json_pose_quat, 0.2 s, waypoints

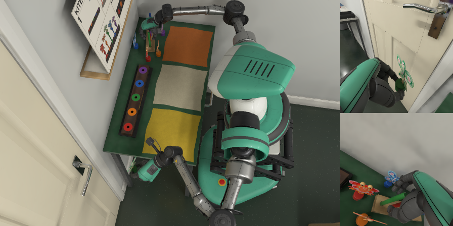R 581 -434 866, 0 0 -100, 99 -11 0, 33, tips 15 23 124, 24 71 125, 6 71 125, -10 40 66, -21 39 59. L 516 304 883, 58 -22 -78, -37 -93 -1, 11, tips 16 -29 124, 15 -65 125, 6 -45 62, -10 -43 56, -22 -42 51. Base. Camera 278 706 2293, 8 -44 -89, -99 -14 -2
{"right": {"position": [0.581, -0.434, 0.866], "rotation": [0.003, -0.745, -0.667, 0.000], "gripper": 0.033, "thumb": [0.015, 0.023, 0.124], "index": [0.024, 0.071, 0.125], "middle": [0.006, 0.071, 0.125], "ring": [-0.010, 0.040, 0.066], "little": [-0.021, 0.039, 0.059]}, "left": {"position": [0.516, 0.304, 0.883], "rotation": [0.058, 0.928, -0.178, 0.323], "gripper": 0.011, "thumb": [0.016, -0.029, 0.124], "index": [0.015, -0.065, 0.125], "middle": [0.006, -0.045, 0.062], "ring": [-0.010, -0.043, 0.056], "little": [-0.022, -0.042, 0.051]}, "base": [0.000, 0.000, 0.000]}

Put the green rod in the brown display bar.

{"right": {"position": [0.580, -0.434, 0.866], "gripper": 0.029, "thumb": [0.015, 0.026, 0.124], "index": [0.024, 0.068, 0.125], "middle": [0.006, 0.068, 0.125], "ring": [-0.010, 0.040, 0.067]}, "left": {"gripper": 0.000, "thumb": [0.016, -0.042, 0.120], "index": [0.017, -0.052, 0.122], "ring": [-0.010, -0.043, 0.055], "little": [-0.022, -0.042, 0.050]}}
